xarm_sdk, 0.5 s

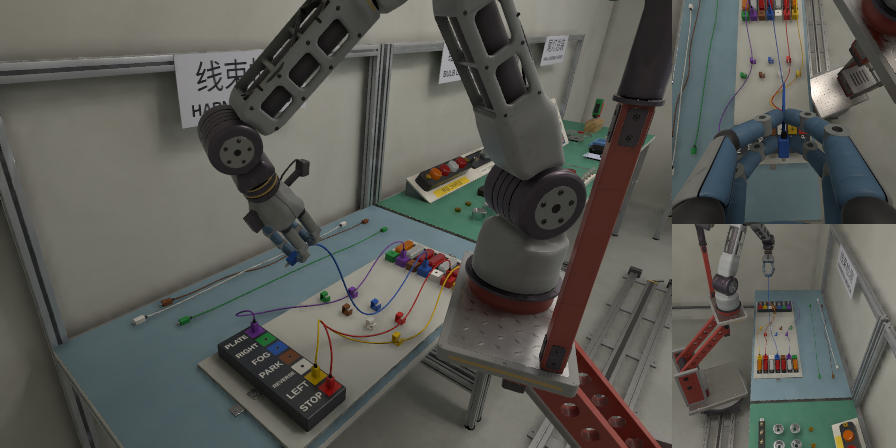R 541 176 1146, -19 -48 -85, -93 36 1, 0, tips 19 -7 145, 18 6 146, -18 12 147, -18 -14 147. Base. Camera 236 792 1527, 33 -84 -44, -93 -38 3
arm.set_servo_cartesian([540.8, 176.2, 1146.1, 179.3, -31.3, -110.6])
arm.set_gripper_position(0)
arm.move_thumb(18.5, -7.1, 144.9)
arm.move_index(18.4, 6.4, 145.6)
arm.move_middle(-18.4, 12.3, 147.2)
arm.move_ring(-18.4, -13.7, 147.1)
base.move(0.0, 0.0, 0.0)

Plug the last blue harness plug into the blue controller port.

arm.set_servo_cartesian([549.7, 173.5, 1153.1, 179.3, -31.3, -110.6])
arm.set_gripper_position(2)
arm.move_thumb(18.5, -4.1, 143.9)
arm.move_index(18.4, 3.4, 144.6)
arm.move_middle(-18.4, 5.2, 145.2)
arm.move_ring(-18.4, -7.4, 145.0)
